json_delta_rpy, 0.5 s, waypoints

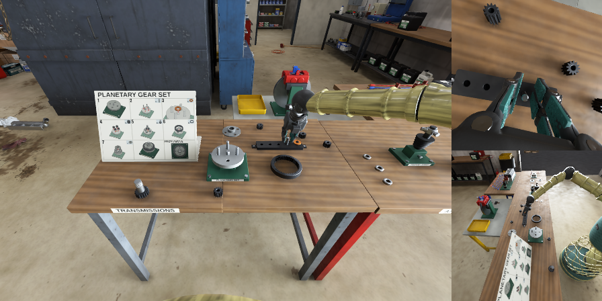R 935 -116 906, 36 5 -93, 13 -99 0, 26. Base. Camera 134 17 1449, 75 16 -64, 20 -98 0

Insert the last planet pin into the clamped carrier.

{"arm": {"position": {"x": 0.0, "y": 0.6, "z": -2.1}, "rotation": {"roll": -0.5, "pitch": -0.1, "yaw": 0.0}, "grip": 0.00}, "base": {"forward": -0.1, "left": 0.0, "turn_left": 0.0}}
